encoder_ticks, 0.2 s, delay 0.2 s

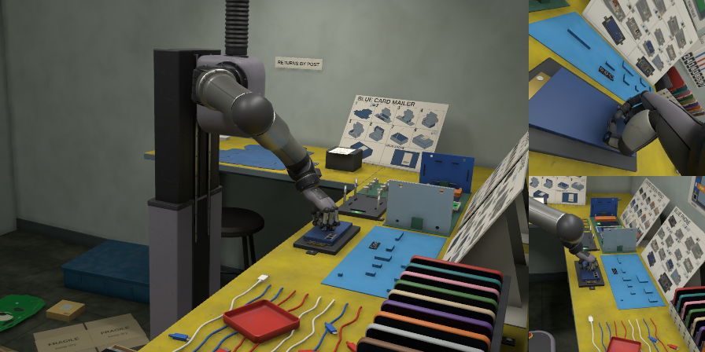R joints 86 46 53 132 24 82 -54, 379 -106 28, 1 2 -100, 94 -34 1, 4, tips 14 27 91, 15 49 92, 5 37 56, -8 35 50. Torso joints 807. Base. Camera 831 -1435 515, -42 88 -24, 90 44 4
3025,2567,2647,3553,2323,2986,1435,4,14,27,91,15,49,92,5,37,56,-8,35,50,807,0,0,2048

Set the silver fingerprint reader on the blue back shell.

3024,2566,2646,3553,2322,2986,1435,9,14,24,91,15,53,92,5,38,56,-8,34,50,807,0,0,2048
